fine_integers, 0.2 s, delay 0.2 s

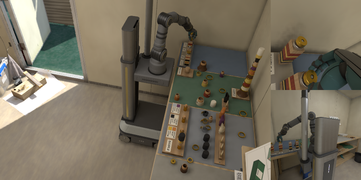R 278 367 141, 0 0 -100, 78 63 0, 19, tips 4 23 104, 22 53 106, 5 55 106. Base. Camera 268 -1530 1318, -18 69 -70, 97 25 1
27777,36717,14098,13489,28338,13,1867,433,2286,10364,2182,5286,10555,477,5540,10556,0,0,0

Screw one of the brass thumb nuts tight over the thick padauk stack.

27752,36704,14143,12995,28564,-9,367,2095,4766,9441,1826,3925,10021,437,4283,9978,-1,-14,-2
